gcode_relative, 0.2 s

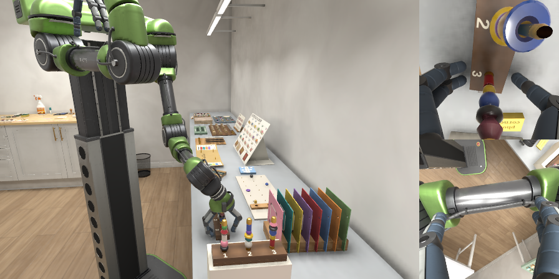R 265 -212 1560, 0 0 -100, 100 0 0, 126, tips 0 -75 146, 12 74 147, -12 74 147. L 561 23 879, 1 0 -100, 68 73 1, 64, tips 0 41 140, 12 -40 141, -12 -40 141. Base. Camera 983 -590 1437, -59 76 -27, 79 61 -1

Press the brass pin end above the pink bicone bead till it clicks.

T1 G91 G1 X0.4 Y-0.1 Z-0.1
T2 G91 G1 X-0.2 Y0.2 Z20.2 A0.0 B0.0 C0.0 S64.0
